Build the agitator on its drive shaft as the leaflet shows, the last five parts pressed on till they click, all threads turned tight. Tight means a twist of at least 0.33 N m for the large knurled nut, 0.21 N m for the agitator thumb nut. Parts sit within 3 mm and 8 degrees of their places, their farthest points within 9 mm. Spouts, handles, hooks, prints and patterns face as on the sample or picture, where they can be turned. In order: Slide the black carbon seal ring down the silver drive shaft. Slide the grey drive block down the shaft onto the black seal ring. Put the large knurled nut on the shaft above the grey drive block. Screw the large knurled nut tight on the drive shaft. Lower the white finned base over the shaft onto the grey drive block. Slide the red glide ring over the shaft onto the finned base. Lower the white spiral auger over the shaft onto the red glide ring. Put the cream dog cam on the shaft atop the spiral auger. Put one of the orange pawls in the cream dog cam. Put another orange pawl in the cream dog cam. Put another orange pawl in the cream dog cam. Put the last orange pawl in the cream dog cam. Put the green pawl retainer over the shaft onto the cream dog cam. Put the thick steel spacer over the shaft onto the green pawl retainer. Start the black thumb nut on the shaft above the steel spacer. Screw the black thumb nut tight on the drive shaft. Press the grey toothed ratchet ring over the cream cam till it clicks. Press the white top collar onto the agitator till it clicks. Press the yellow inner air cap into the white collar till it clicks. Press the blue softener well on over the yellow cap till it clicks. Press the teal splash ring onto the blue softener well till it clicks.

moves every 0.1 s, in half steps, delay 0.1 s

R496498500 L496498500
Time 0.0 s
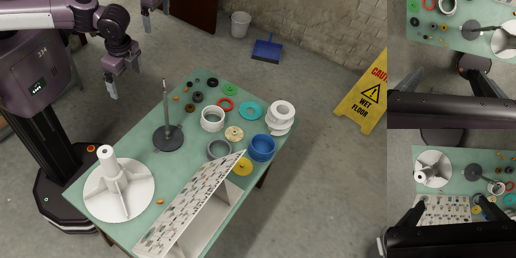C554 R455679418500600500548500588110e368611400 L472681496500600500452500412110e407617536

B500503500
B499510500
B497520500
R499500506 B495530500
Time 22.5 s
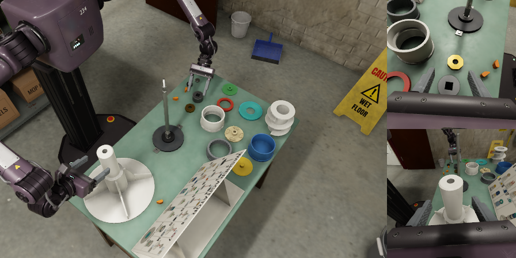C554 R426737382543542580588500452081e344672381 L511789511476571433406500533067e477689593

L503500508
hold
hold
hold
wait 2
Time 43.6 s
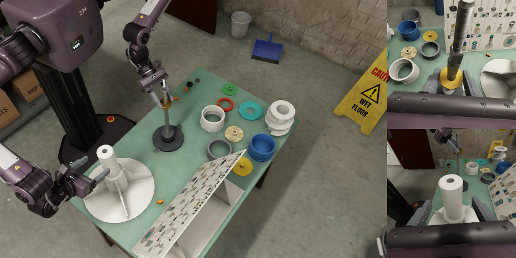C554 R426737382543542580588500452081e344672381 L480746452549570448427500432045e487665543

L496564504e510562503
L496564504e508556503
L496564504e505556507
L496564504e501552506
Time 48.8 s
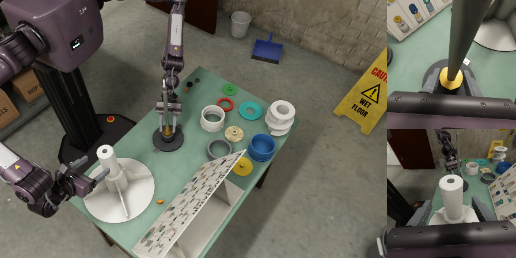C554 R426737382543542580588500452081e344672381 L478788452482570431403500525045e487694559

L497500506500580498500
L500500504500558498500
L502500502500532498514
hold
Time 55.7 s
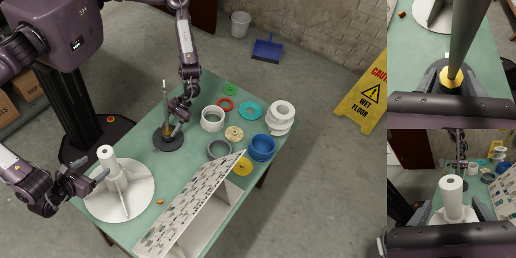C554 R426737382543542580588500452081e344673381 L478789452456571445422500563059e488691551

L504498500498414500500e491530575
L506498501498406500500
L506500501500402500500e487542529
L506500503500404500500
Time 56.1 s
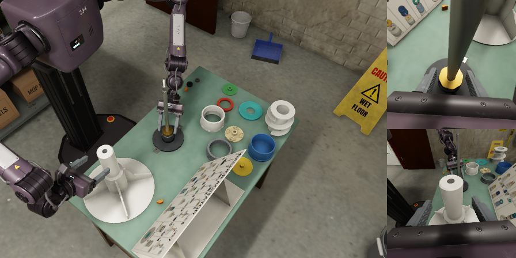C554 R426736382543542580588500452081e344673381 L479789452499571430400500501059e486698564

L506498503500410498500e488550475
L506498505500420498484
L504500504500442498500
L502500504500464498500
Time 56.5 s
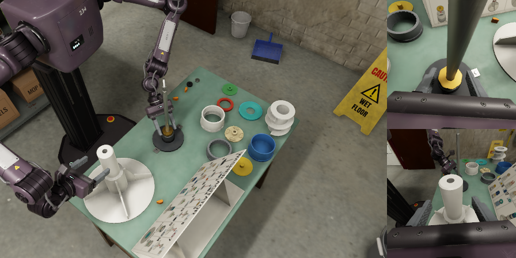C554 R426737382543542580588500452081e344673381 L479789452541571443419500441059e483709559

L502498504500484498500
hold
L498498500500512500500e506484499
L496498500500528500497
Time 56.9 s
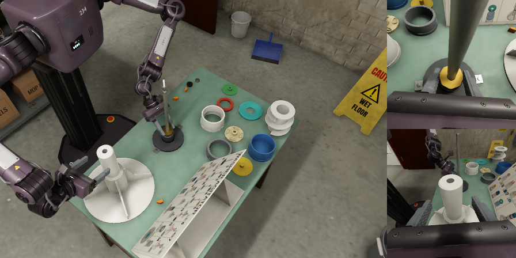C554 R426737382543542580588500452081e344672381 L480789452548571448426500433045e482710558

L496500500500550500500
L494500497500572500500
L494500499500586500500e514448521
L494500499500592500500
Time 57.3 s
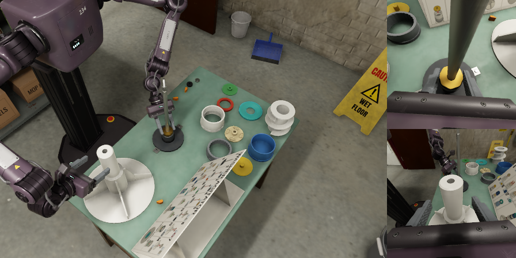C554 R426736382543542580588500452081e344672381 L479789452521571432404500471045e485700563

L492500501500596500500e515456473
L494500501500594500500e513464447
L494500503500588500500
L496500504500578498500
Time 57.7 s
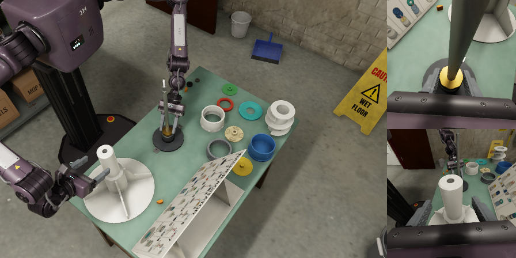C554 R426737382543542580588500452081e344672381 L478789452470570436409500542045e488692554

L496498502500556498500
L498498502500534498500
hold
L500498500500502500500
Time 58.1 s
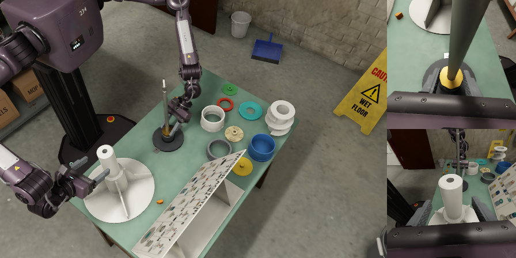C554 R426737382543542580588500452081e344672381 L478789452448571452432500573045e488689543

hold
hold
hold
hold
L500498502500498498514
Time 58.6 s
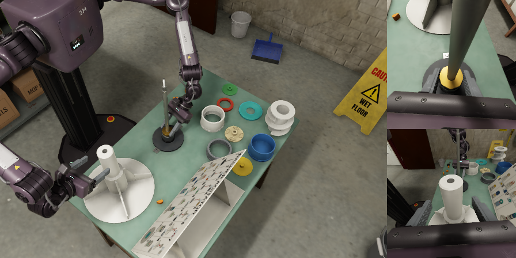C554 R426737382543542580588500452081e344672381 L478789452448571452432499573045e488690543

L500498500500494498500
L500498500498486500500
L500498500498478500500e502504524
L500500502500454500500
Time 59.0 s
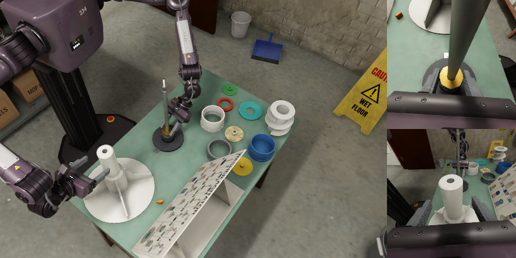C554 R426737382543542580588500452081e344673381 L478789452452571448427500568059e488690547

L502500500500430500500
L504500502500414500500e491532575
L506498503500406500500
L506498503500404500500e487538527
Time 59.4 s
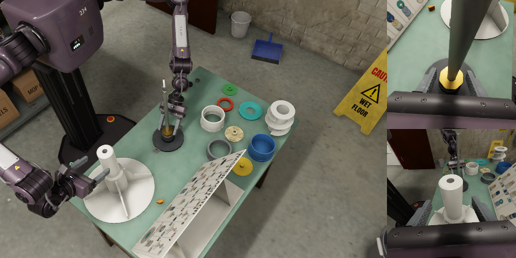C554 R426736382543542580588500452081e344673381 L478789452486571431402500519059e486696563

L506500503500404500500
L506500503500410498500e488550475
L504500504500420498484
L504498504498442498500
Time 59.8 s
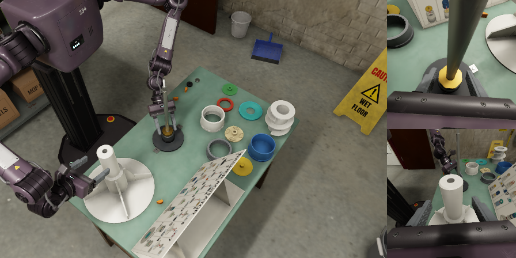C554 R426737382543542580588500452081e344672381 L479789452534571438413500451059e484707560

L501500506500464498500
L502498504500484500500e496514483
L500498502
L498498500500512500500
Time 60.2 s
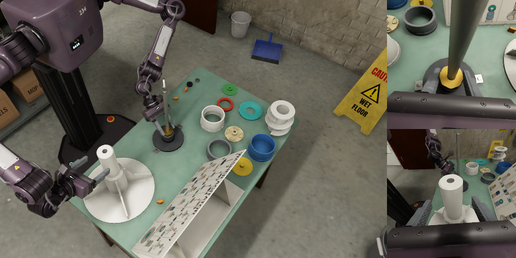C554 R426737382543542580588500452081e344673381 L480789452548571448427500432045e482711557

L498498500500526500500
L496500500500550500497
L494500499500572500500e515446530
L494500499500586500500
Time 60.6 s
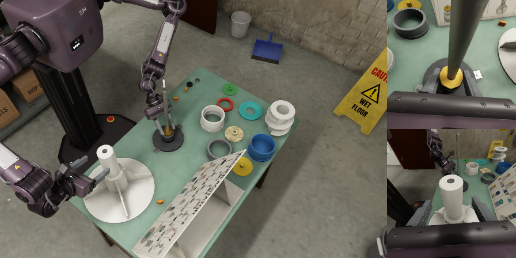C554 R426736382543542580588500452081e344672381 L480789452532571437411500455045e485702562

L494500499500594500500e512454503
L492500501500596500500
L494500501500594500500e513464447
L494500503500588498500
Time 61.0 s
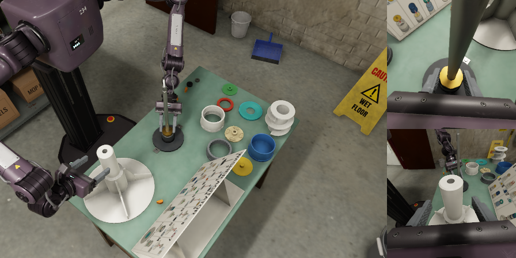C554 R426737382543542580588500452081e344673381 L478789452481570431403500526045e488693558

L494500503500578498500
L496498502500556498500
L498498502500532498513
hold
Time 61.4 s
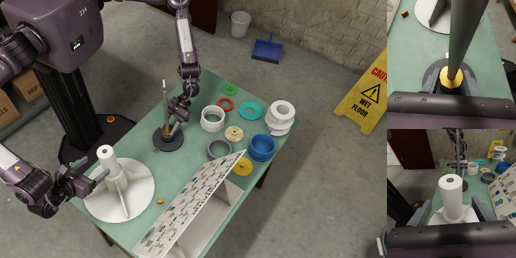C554 R426737382543542580588500452081e343673381 L478789452450571450429500571045e488689544

L498498500500498500500
L500498500500488500500
L502500502500476498500
L502502500500454498500e501510550
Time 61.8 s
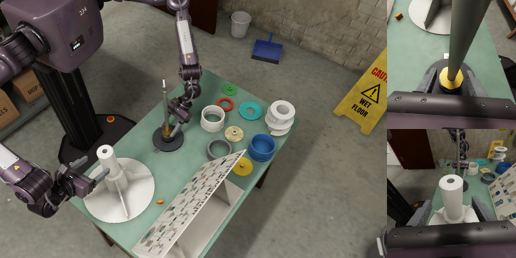C554 R426737382543542580588500452081e344673381 L478789452452571448427500568058e488690547

L502500500500430500500
L502498500500414500500
L506498501498406500500e489532555
L506498503498404500500
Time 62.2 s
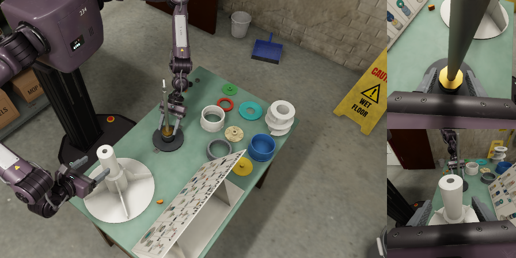C554 R426736382543542580588500452081e344673381 L478789452487571431402500519058e487695562

L506498503500404500500
L508500503500410500500e488550475
L506500505500420498485
L504500504500442498500
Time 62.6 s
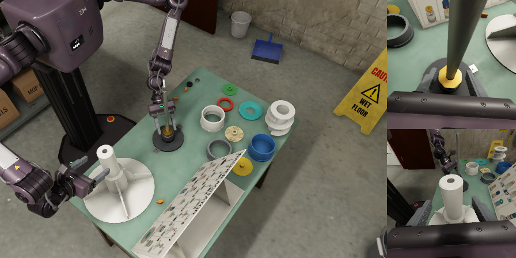C554 R426737382543542580588500452081e344672381 L479789452534571438413499451058e484706560

L502500504500464498500
L502498504500484498500
L500498502500498500500
L498498500500512500497
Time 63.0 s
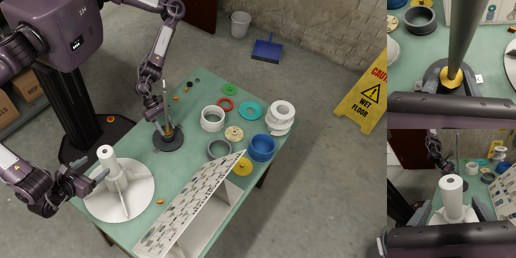C554 R426737382543542580588500452081e344672381 L480789452548571448427500432045e482711557

L496498500500526500500e511472509
L496498500500550500500
L494498499500572500500
L494498499500586500500e514448523
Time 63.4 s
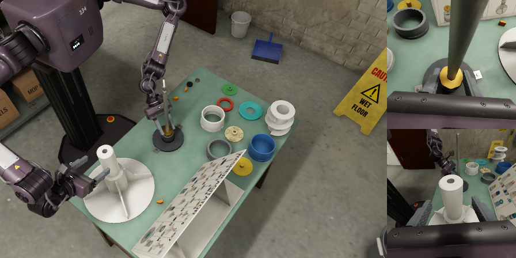C554 R426737382543542580588500452081e344672381 L480789452532571437410500456045e485702562

L494500499500594500500
L492500501500596500500e512458477
L494500503500594500500e513460445
L494500503500588500500
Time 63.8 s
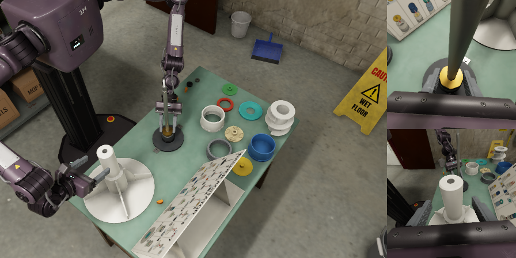C554 R426737382543542580588500452081e344672381 L478789452481570431403500526045e488692558

L494498503500578498500
L496498504500556498500
L498498502500534498500
L498498502500516498500
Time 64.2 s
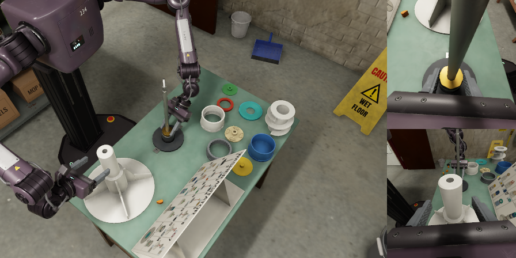C554 R426737382543542580588500452081e343673381 L478789452450570450429500570045e488689544

hold
hold
hold
L500498502500498500514
L500498502500494500500
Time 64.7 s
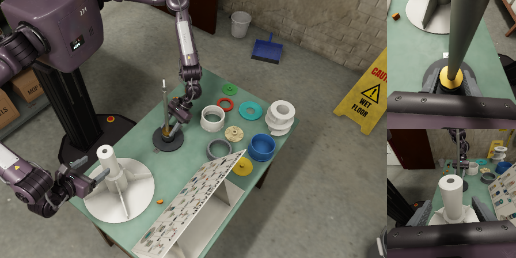C554 R426737382543542580588500452081e344673381 L478789452448571452432500573045e488689543

L500498502500486500500
L500498502500476500500
L502500502500454500500
L504500500500432500500
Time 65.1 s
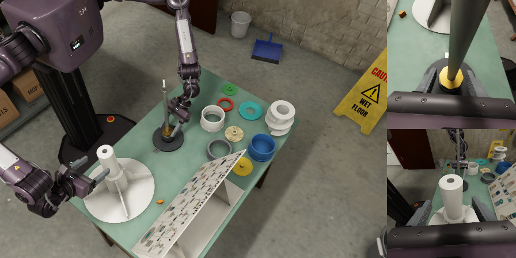C554 R426737382543542580588500452081e344673381 L478789452456571445422500562059e488691551

L504498500498414500500
L504498500498406500500e486538557
L506498501500404500500
L506498501500404498500
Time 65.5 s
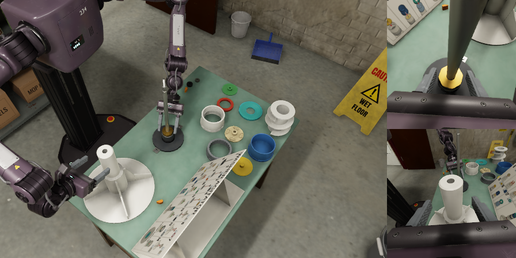C554 R426736382543542580588500452081e344672381 L479789452499571429400499501059e486699564

L506500503500410498500e488550475
L504500504500420500484
L504498504500442500500
L501498506500464498500
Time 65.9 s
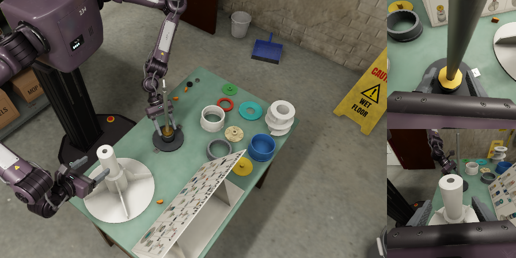C554 R426737382543542580588500452081e344673381 L479789452541571443420499441059e482710559

L502498504500484498500
hold
L500500502500512500500
L496500500500528500500e511470507
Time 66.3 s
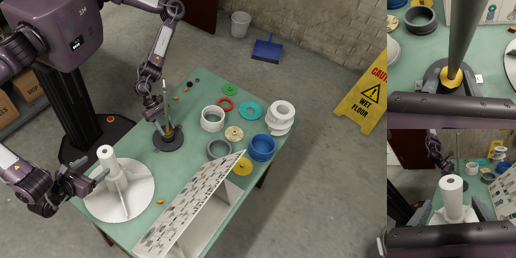C554 R426737382543542580588500452081e344673381 L480789452548571448426500433045e482711558

L496500500500550500500
L494500497500570500497
L494500499500586500500e514450523
L492500499500594500500
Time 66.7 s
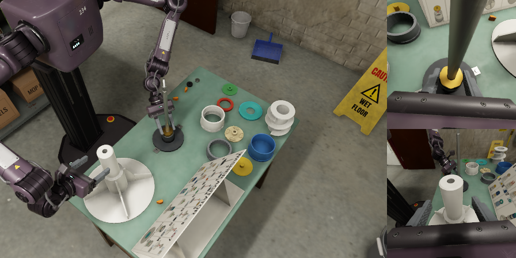C554 R426736382543542580588500452081e344672381 L479789452521571432404500471045e485700564

L492500501500594500500e515456473
L492500501500594500500
L492500503502588500500
L494500503502578500500
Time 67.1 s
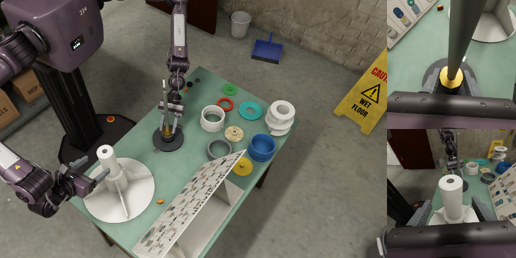C554 R426737382543542580588500452081e344673381 L478789452470570436410500543045e488692554

L496500502500556500500
L496500502500532500514
L498500500500512498500
L498500500500498498500
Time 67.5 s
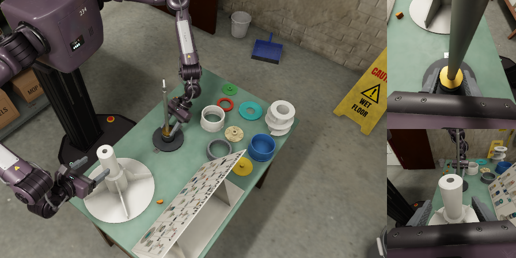C554 R426737382543542580588500452081e344673381 L478789453448571451431500573045e488690544

L498500500500488500500
L498500500500476500500
L502500500500454500500e501512550
L504498500500430500500
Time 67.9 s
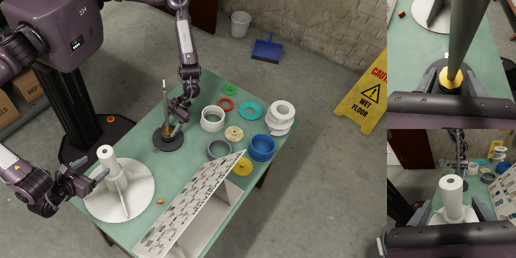C554 R426737382543542580588500452081e344673381 L478789452456571445422500562059e488691551

L504498500500414500500
L504498500498406498500e486538557
L506498501498402498500
L506498503500404500500e488544499
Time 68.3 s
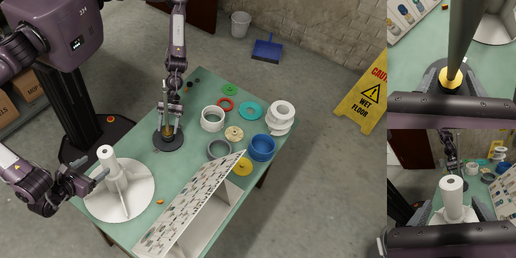C554 R426736382543542580588500452081e344672381 L478789452500571429400500501059e486699564

L506500505500410500500
L506500503500420498484
L504500504500442498500e488544463
L502498504500466498500
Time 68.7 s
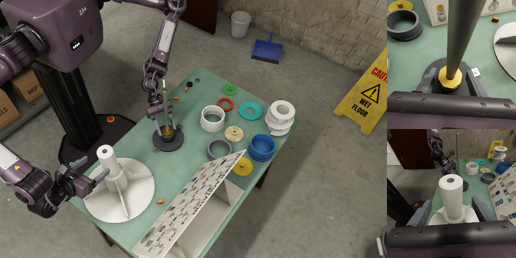C554 R426737382543542580588500452081e344672381 L479789452542571443420499441059e483709558

L502498504500484500500
L502500504500496500500
L496500502500512500500
L496500500500528500500
